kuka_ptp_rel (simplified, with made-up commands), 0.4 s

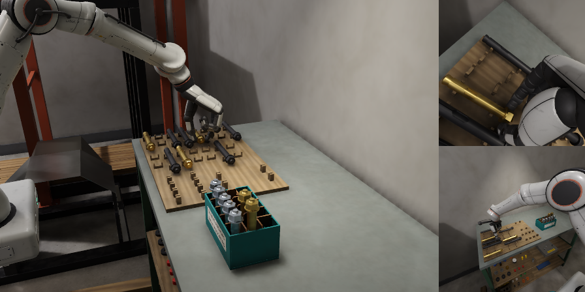R joints -20 31 88 -30 41 27, 716 213 39, -15 1 -99, 99 -8 -15, 12, tips 22 42 176, 22 89 178, 9 61 106, -14 57 94, -30 56 85. Torso joints 497. Base. Camera 284 -982 553, 35 85 -40, 92 -39 -3

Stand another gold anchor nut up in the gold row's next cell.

PTP_REL {A1 0.01, A2 -0.09, A3 0.07, A4 0.02, A5 0.02, A6 -0.04}
GRIP(0.0)
SET_thumb({thumb_x 1.0, thumb_y 16.1, thumb_z -4.8})
SET_index({index_x 2.8, index_y -15.9, index_z -4.3})
SET_middle({middle_x 0.2, middle_y 0.1, middle_z -7.2})
SET_ring({ring_x 0.1, ring_y 0.0, ring_z -6.3})
SET_little({little_x 0.4, little_y 1.3, little_z -6.1})
